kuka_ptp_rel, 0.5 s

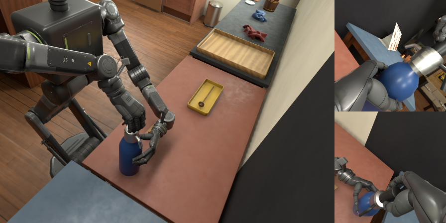R joints 141 38 -135 126 77 -53 85, 428 -154 309, 0 0 -100, 100 5 0, 23, tips 14 27 124, 21 66 126, 4 64 125, -13 60 121, -27 62 109. L joints 36 2 -41 59 111 -60 -5, 431 -149 139, -64 -76 -9, -77 64 0, 84, tips 15 1 124, 21 -98 125, 4 -98 126, -13 -99 121, -28 -95 107. Torso joints 354. Base. Camera 692 -581 918, -22 65 -72, 87 47 15

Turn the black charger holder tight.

R: PTP_REL {A1 -9.03, A2 -14.57, A3 9.30, A4 -13.16, A5 17.35, A6 -32.36, A7 43.31}
R: GRIP(7.9)
R: SET_thumb({thumb_x 1.3, thumb_y -0.7, thumb_z 0.0})
L: PTP_REL {A1 -0.01, A2 -0.05, A3 0.00, A4 -0.11, A5 -0.01, A6 0.00, A7 -0.08}
L: GRIP(69.2)
